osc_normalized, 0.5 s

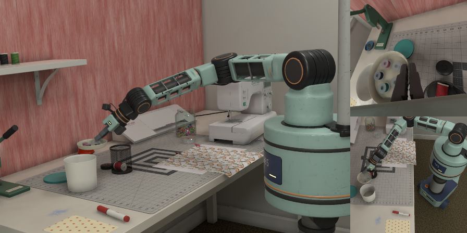R 716 -351 130, 75 -18 -64, -42 -87 -25, 4. Camera 711 1359 525, -17 -97 -18, -98 19 -5

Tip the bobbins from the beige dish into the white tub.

[0.091, 0.190, 0.182, -0.482, 0.220, 0.033, 1.00]
